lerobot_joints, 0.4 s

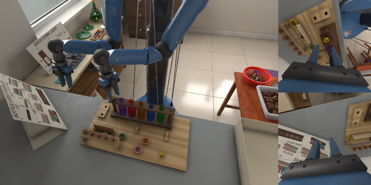R joints 38 1 114 8 -105 -36, 399 -429 197, 21 1 -98, -1 100 1, 33. L joints -52 24 82 -10 -109 109, 406 -144 194, 9 14 -99, -87 50 -1, 36. Torso joints 774. Base. Camera 936 157 855, -65 -20 -74, -26 96 -3
{"right_j1.pos": 38.1, "right_j2.pos": 1.0, "right_j3.pos": 113.7, "right_j4.pos": 7.9, "right_j5.pos": -105.4, "right_j6.pos": -35.7, "right_grip.pos": 35, "left_j1.pos": -51.9, "left_j2.pos": 24.0, "left_j3.pos": 82.0, "left_j4.pos": -9.7, "left_j5.pos": -109.1, "left_j6.pos": 109.2, "left_grip.pos": 38, "t1.pos": 774.2, "forward.pos": 0.0, "left.pos": 0.0, "turn_left.pos": 0.0}

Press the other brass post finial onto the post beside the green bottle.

{"right_j1.pos": 38.1, "right_j2.pos": 1.0, "right_j3.pos": 113.8, "right_j4.pos": 7.9, "right_j5.pos": -105.4, "right_j6.pos": -35.7, "right_grip.pos": 35, "left_j1.pos": -41.8, "left_j2.pos": 19.9, "left_j3.pos": 87.5, "left_j4.pos": -10.2, "left_j5.pos": -109.0, "left_j6.pos": 98.9, "left_grip.pos": 38, "t1.pos": 774.2, "forward.pos": 0.0, "left.pos": 0.1, "turn_left.pos": 0.0}
